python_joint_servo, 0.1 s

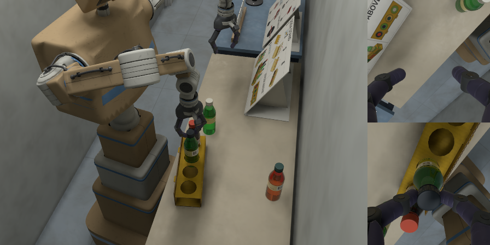R joints 117 0 -119 104 -56 19 -29, 339 -73 977, 0 0 -100, -74 -67 0, 21, tips 0 -19 145, 0 19 146. L joints 142 39 -126 122 -69 32 -143, 330 292 1096, 0 0 -100, -63 -78 0, 58, tips 0 37 146, 0 -37 147. Torso joints 546. Base. Camera 711 -855 1916, -32 62 -72, 91 41 -5
right.servo_j([2.035, 0.000, -2.069, 1.814, -0.983, 0.327, -0.505])
right.gripper.move(0.021)
right.move_thumb(0.000, -0.019, 0.145)
right.move_index(0.000, 0.019, 0.146)
left.servo_j([2.480, 0.685, -2.205, 2.131, -1.212, 0.553, -2.496])
left.gripper.move(0.058)
left.move_thumb(0.000, 0.037, 0.146)
left.move_index(0.000, -0.037, 0.147)
torso.move(0.546)
base.move(0.000, 0.000, 0.000)

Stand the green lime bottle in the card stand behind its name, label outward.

right.servo_j([1.992, -0.010, -2.091, 1.805, -0.970, 0.281, -0.509])
right.gripper.move(0.007)
right.move_thumb(0.000, 0.007, 0.132)
right.move_index(0.000, -0.020, 0.124)
left.servo_j([2.480, 0.685, -2.205, 2.132, -1.212, 0.553, -2.495])
left.move_index(0.000, -0.038, 0.147)
base.move(0.000, 0.000, 0.001)
